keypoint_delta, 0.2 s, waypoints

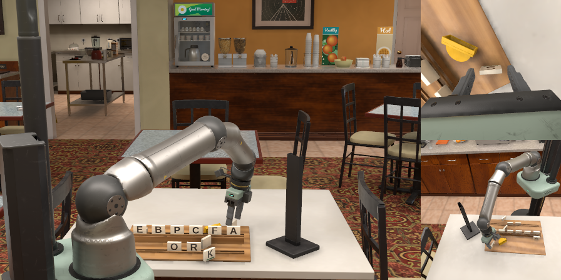R 77 677 1774, -16 98 8, 46 0 89, 62. Base. Camera 729, 0 22 98, 100 1 0

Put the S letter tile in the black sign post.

R500510500500500500500500500 B500500500
